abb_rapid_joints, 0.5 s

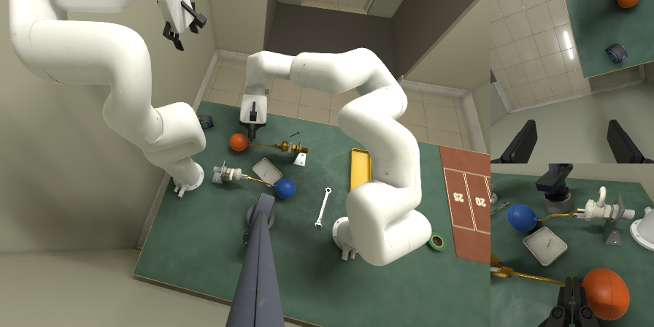R joints 44 52 12 69 18 98 -145, 290 136 91, -71 -20 -67, -27 96 0, 2. L joints -42 -10 21 117 8 71 -123, 477 463 289, 5 -7 -100, -99 14 -6, 89. Camera -106 20 783, 36 13 -92, 34 -94 0
T_ROB_R: MoveAbsJ [43.7,51.8,12.3,69.4,18.5,98.1,-144.9], vmax, fine, tool0;
T_ROB_R: g_MoveTo 1.9;
T_ROB_L: MoveAbsJ [-42.2,-9.5,20.7,116.8,8.3,71.2,-122.6], vmax, fine, tool0;
T_ROB_L: g_MoveTo 89.0;

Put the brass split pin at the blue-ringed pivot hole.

T_ROB_R: MoveAbsJ [45.9,30.4,13.5,105.3,29.5,79.4,-143.0], vmax, fine, tool0;
T_ROB_R: g_MoveTo 0.4;
T_ROB_L: MoveAbsJ [-42.1,-9.6,20.7,116.9,8.3,71.1,-122.5], vmax, fine, tool0;
